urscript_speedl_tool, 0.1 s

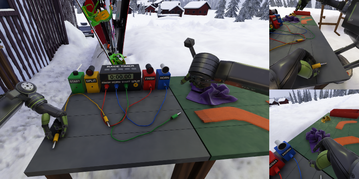R 239 279 508, -25 76 60, 93 1 37, 19, tips 15 23 124, 15 70 125, 7 44 74, -10 40 66, -21 39 60. L -309 425 327, 15 77 -62, -97 -1 -25, 11, tips 16 -29 125, 16 -66 125, 6 -44 75, -10 -40 66, -21 -39 60. Base. Camera 1219, 0 54 84, 100 0 0

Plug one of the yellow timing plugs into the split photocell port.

speedl(in_tool([0.000, 0.000, 0.000, 0.00, 0.00, 0.00]), a=5) # right
rq_move(205) # right
set_thumb([0.000, 0.000, 0.000]) # right
set_index([0.000, 0.000, 0.000]) # right
set_middle([0.000, 0.000, 0.000]) # right
set_ring([0.000, 0.000, 0.000]) # right
set_little([0.000, 0.000, 0.000]) # right
speedl(in_tool([-0.006, -0.004, 0.011, 0.00, 0.00, 0.00]), a=5) # left
rq_move(221) # left
set_thumb([0.000, 0.000, 0.000]) # left
set_index([0.000, 0.000, 0.000]) # left
set_middle([0.000, 0.000, 0.000]) # left
set_ring([0.000, 0.000, 0.000]) # left
set_little([0.000, 0.000, 0.000]) # left
set_base([0.000, 0.000, 0.00])
